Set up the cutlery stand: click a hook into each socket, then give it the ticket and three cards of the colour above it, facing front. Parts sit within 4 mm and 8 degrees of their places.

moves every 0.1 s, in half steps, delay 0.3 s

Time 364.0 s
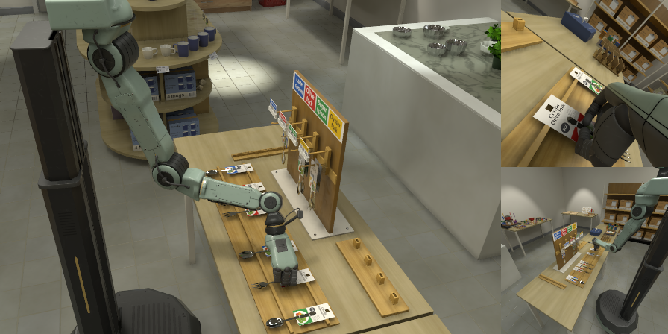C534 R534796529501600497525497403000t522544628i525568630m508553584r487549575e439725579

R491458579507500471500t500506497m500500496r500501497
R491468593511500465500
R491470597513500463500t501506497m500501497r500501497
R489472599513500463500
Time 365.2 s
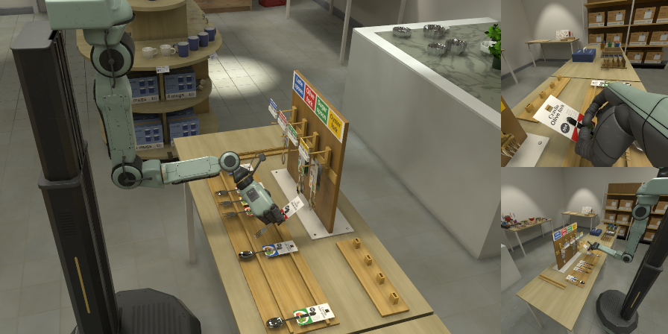C534 R531771581562577514523500403000t522544629i525568630m508554576r487551568e402731587

R487474594513498463500
R485472594513500463500
R485472594513500463500
R487474596513498463500
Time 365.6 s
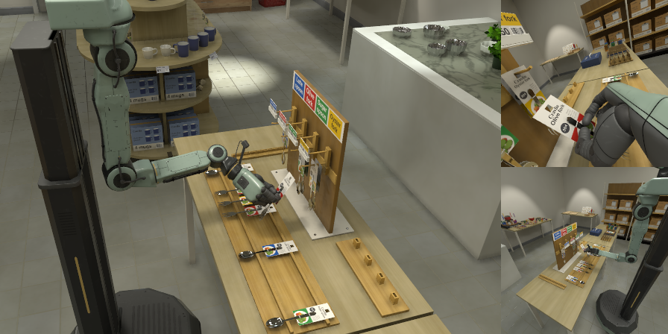C534 R529764603581554520523501403000t522544629i525568630m508554576r487551568e395731584

R489474595511498463500
R487474594511498463500
R490474591511498465500
R503478578509500471500
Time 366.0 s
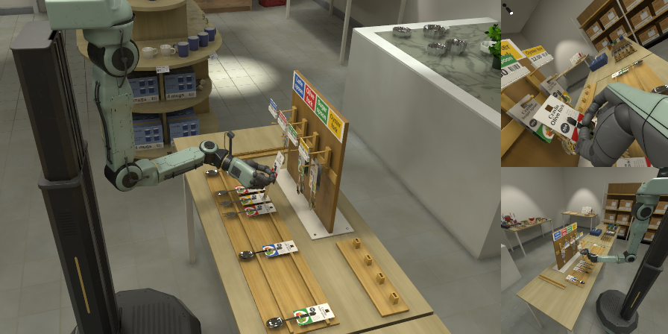C534 R525756624593527524524504403000t522544629i525568630m508554576r487551568e399731584

R518484561506500479500
R525492536503498490500
R524498516
R514498503
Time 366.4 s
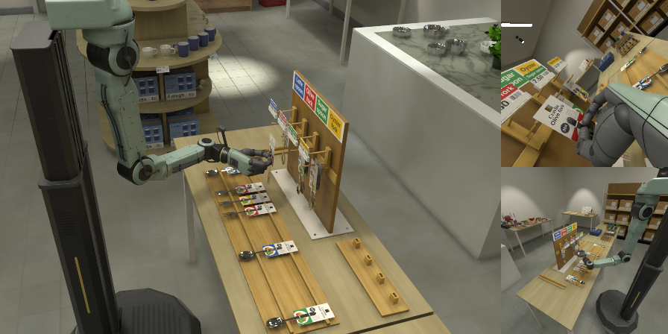C534 R525750642597502525525505403000t522544629i525568630m508554576r487551568e407731592

R504500500500500500500
R500500500
hold
hold
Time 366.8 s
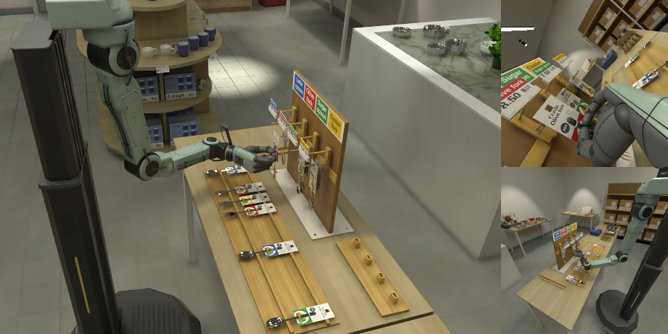C534 R529749646597499526526505403000t522544629i525568630m508554576r487551568e412731598

R506500501500498502500
R514500505502498504500
R525502508504498502500
R535504513502498502500
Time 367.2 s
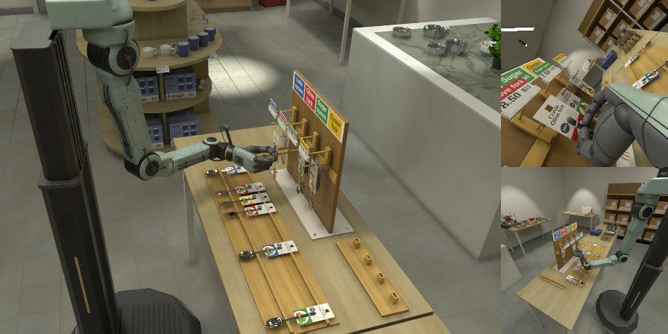C534 R529749646597499526526505403000t522544629i525568630m508554576r487551568e412731598

R547506514
R554504515
R549504513
R543504512
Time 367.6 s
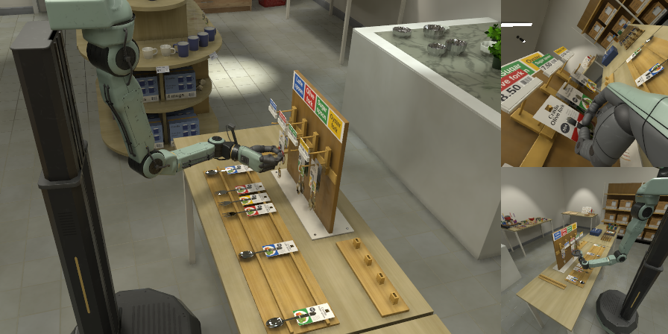C534 R535750648596500527527507404000t522544629i525568630m508554576r487551568e415730601

R529502509
R514502505
hold
hold
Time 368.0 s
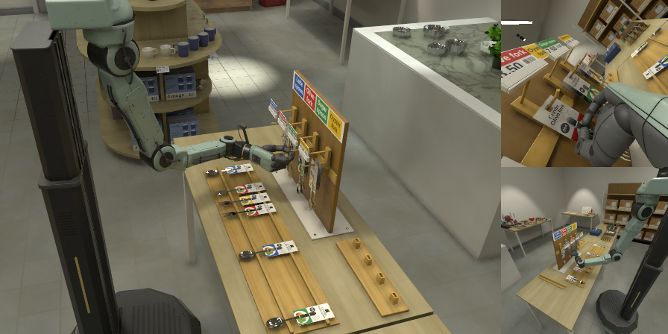C534 R546751651596500527527507404000t522544629i525568630m508554576r487551568e424727608

hold
R500500500
hold
R502498500
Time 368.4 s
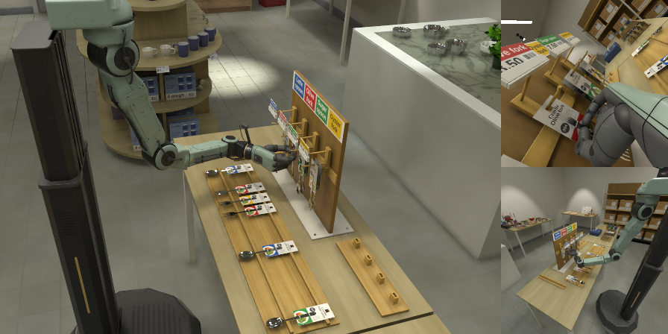C534 R547751651596500527527507404000t522544629i525568630m508554576r487551568e425727609

R502498498
R502500498
R500502500t501504498i500496498r500501500
R500502500t500501499i500499499r500501500
Rt500499500i500501500r500499500
Rr500499500
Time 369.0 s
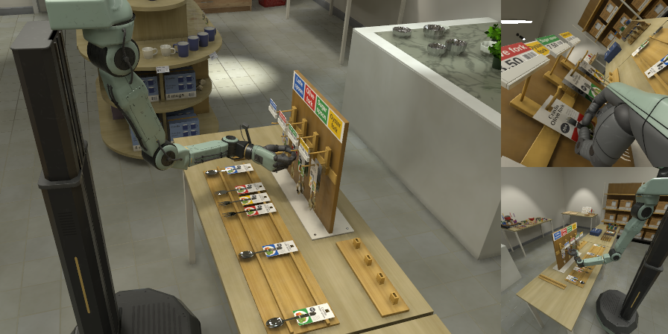C534 R547751651596501527527507404000t522544629i525568630m508554576r487551568e425727609

Rt500499500i500502500
Rt500498500i499503500m500499505r500499504
Rt500498500m500498508r500499506
Rm500498509r500499506
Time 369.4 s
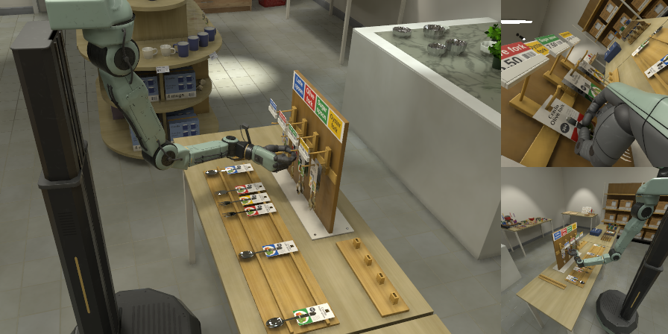C534 R547751651596500527527507404000t522544628i525568630m508554576r487551568e425727609

R498500500m500500508r500499507
R490500497r500499506
R475500492
R457500486500500502500m499501502
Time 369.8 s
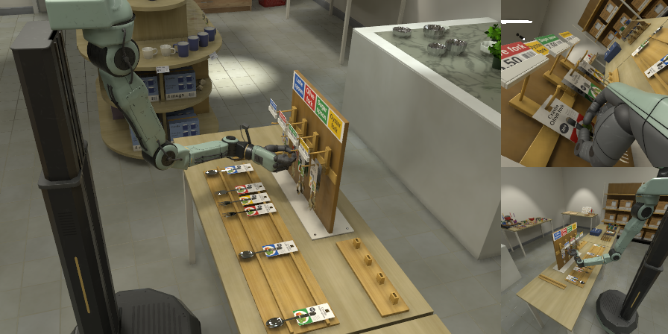C534 R547751651596501527527507404001t522542628i524571630m508551583r487549573e425727609

R444502481499500506500
R444508483495498514500m500500501
R455514486494498523500
R465518487490500527500
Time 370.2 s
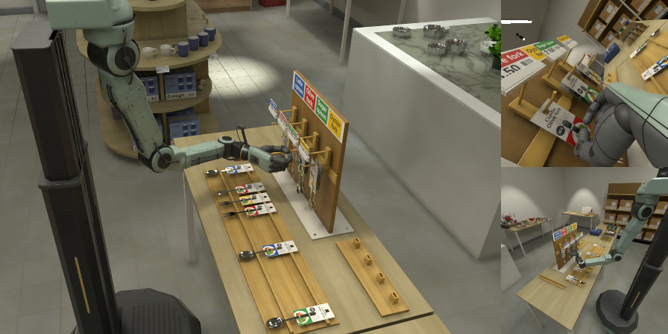C534 R542752650596501527527507404002t522541628i524571630m508552588r487548579e421728605

R473522488489500531500
R475522490489500535500
R475522488489500535500
R475522488489500535500
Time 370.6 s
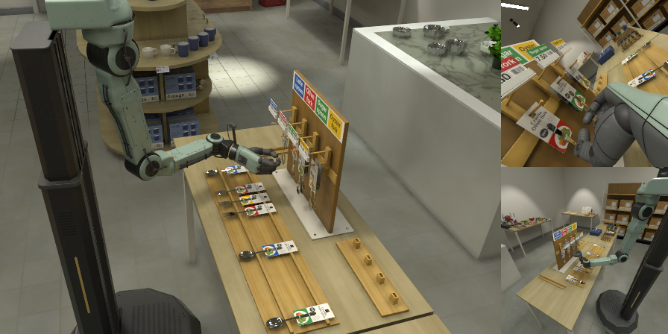C534 R531755646595518527527507404002t522541628i524571630m508552589r487548579e412731597

R475522490489500535500
R475522490487500535500
R475524490487500535500
R477524490489500535500
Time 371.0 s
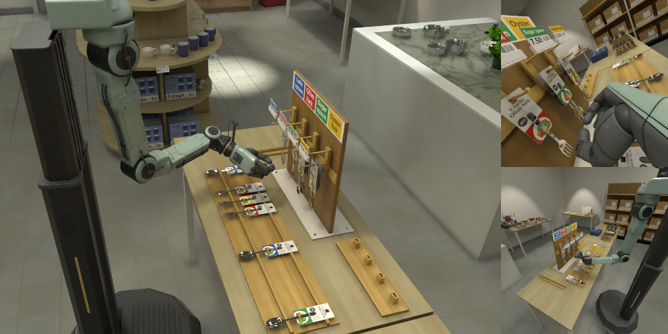C534 R525761643586544525525505403002t522541628i524571630m508552589r487548579e410731595

R477524490489498535500
R477522490489498535500
R477522490489500535500
R479524492489500535500
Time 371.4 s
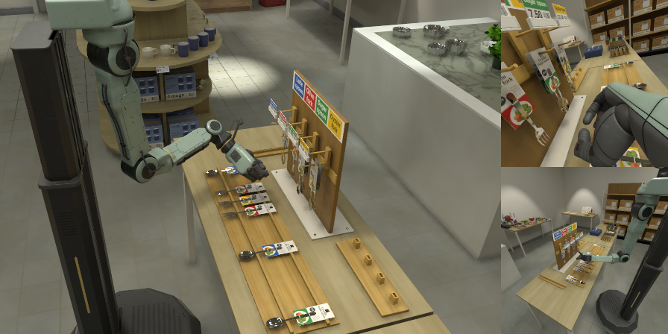C534 R519767641571568520524503403002t522541628i524571630m508552589r487548579e410731595

R479526490489500535500
R477526490487500535500
R477526492487500535500
R479526492489500535500
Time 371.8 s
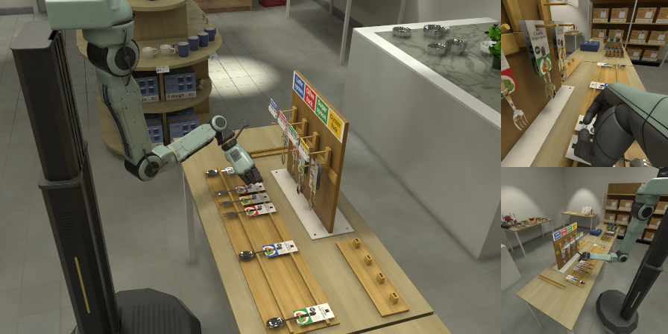C534 R513773639550585514525501403002t522541628i524571630m508552589r487548579e413730598

R479526490489500535500
R479526490489500535500
R479528492489500533500
R485536493492500523500
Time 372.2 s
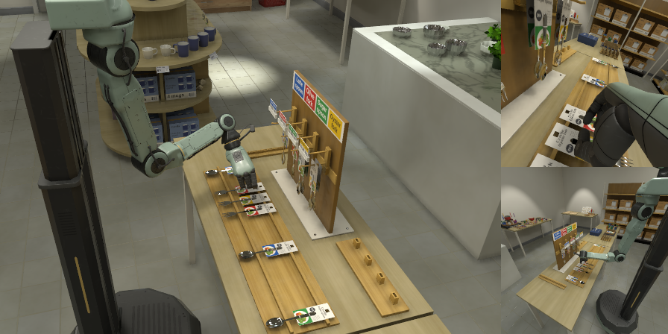C534 R506780636526596506525499403002t522541628i524571630m508552589r487548579e418729602

R491544495495500513500
R498528498499500506500
R500508500
hold
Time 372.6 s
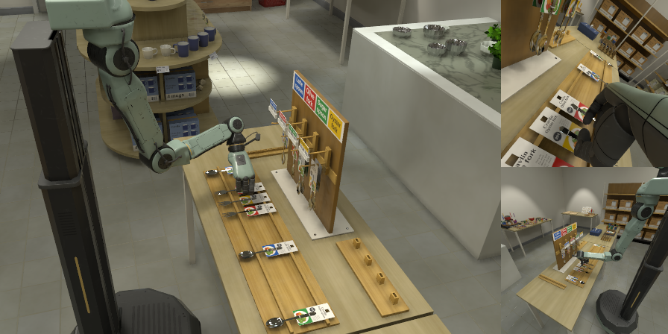C534 R501787634503600498525497403002t522541628i524571630m508552589r487548579e424728606

hold
R500516500
R502532502
R502530502
